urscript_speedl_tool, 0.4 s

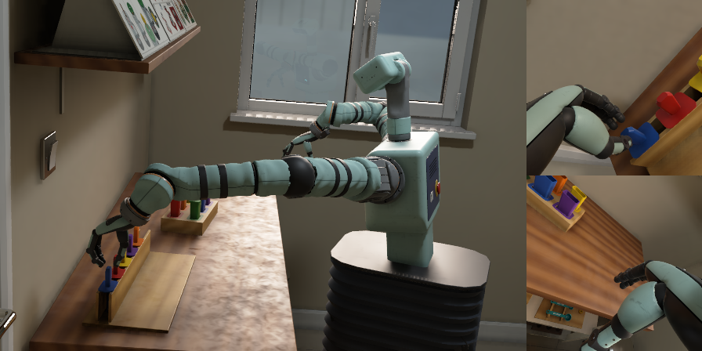R 159 526 2168, 0 100 0, -93 0 36, 81, tips 13 -10 103, 18 89 104, 3 90 105. L -276 562 1323, 0 100 0, 100 0 -4, 18, tips 12 -24 104, 20 -54 105, 5 -55 105. Base. Camera 691, 2 26 97, 100 -8 0

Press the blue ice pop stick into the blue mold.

speedl(in_tool([0.000, 0.000, 0.000, 0.00, 0.00, 0.00]), a=5) # right
rq_move(0) # right
set_thumb([0.000, 0.000, 0.000]) # right
set_index([0.000, 0.000, 0.000]) # right
set_middle([0.000, 0.000, 0.000]) # right
speedl(in_tool([-0.001, -0.001, 0.082, 0.00, 0.00, 0.00]), a=5) # left
rq_move(209) # left
set_thumb([0.000, -0.005, 0.000]) # left
set_index([0.000, 0.000, 0.000]) # left
set_middle([0.000, 0.003, 0.000]) # left
set_base([0.000, 0.000, 0.000])
